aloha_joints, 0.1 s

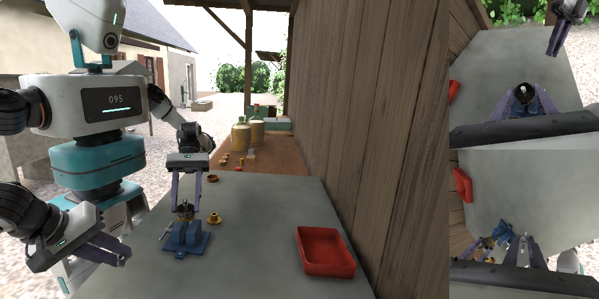R joints 53 82 -73 121 -72 48 -116, 367 -210 88, 11 63 -77, -61 -57 -56, 22. L joints 32 32 -49 129 -134 74 8, 402 -13 120, 34 -61 -72, -87 -49 0, 53. Torso joints 375. Base. Camera 793 -497 473, -46 84 -28, 88 48 0
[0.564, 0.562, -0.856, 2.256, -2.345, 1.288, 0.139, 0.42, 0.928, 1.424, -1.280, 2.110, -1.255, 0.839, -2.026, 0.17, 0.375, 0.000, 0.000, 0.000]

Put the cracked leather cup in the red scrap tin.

[0.562, 0.562, -0.858, 2.253, -2.347, 1.286, 0.138, 0.38, 0.928, 1.424, -1.280, 2.109, -1.254, 0.840, -2.026, 0.00, 0.375, 0.000, 0.000, 0.000]
